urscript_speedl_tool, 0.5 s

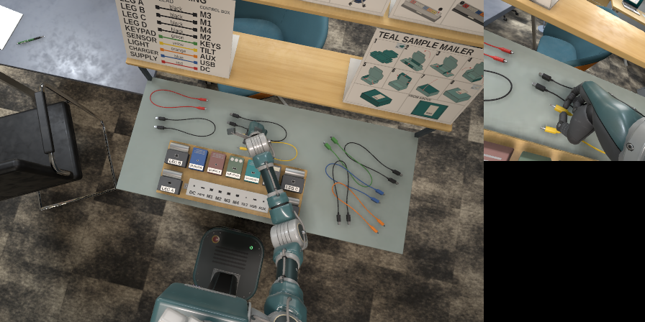R 11 1234 306, -29 95 -11, 33 21 92, 1, tips 18 35 106, 19 57 108, 6 45 63, -10 42 56, -22 41 51. Base. Camera 2155, -1 99 16, 100 1 0

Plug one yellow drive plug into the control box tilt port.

speedl(in_tool([-0.007, -0.019, -0.232, 0.00, 0.00, 0.00]), a=5)
rq_move(254)
set_thumb([0.004, 0.022, -0.017])
set_index([0.007, -0.020, -0.019])
set_middle([0.000, 0.000, 0.000])
set_ring([0.000, 0.002, 0.000])
set_little([0.000, 0.000, 0.000])
set_base([0.000, 0.000, 0.000])
